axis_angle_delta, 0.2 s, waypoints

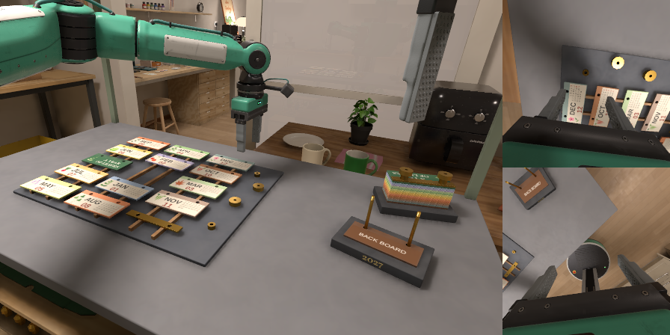R 497 -59 334, 0 0 -100, 0 -100 0, 110. L 658 508 103, -1 -1 -100, -85 -53 1, 72. Base. Camera 269 -131 387, 48 77 -43, 86 -51 4

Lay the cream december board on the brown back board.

right position: 0.0 0.0 0.0; rotation: -0.41 -0.90 -0.14 0.1
left position: -0.7 4.6 -2.5; rotation: 0.20 -0.30 0.93 1.3
base: 0.0 0.0 0.0
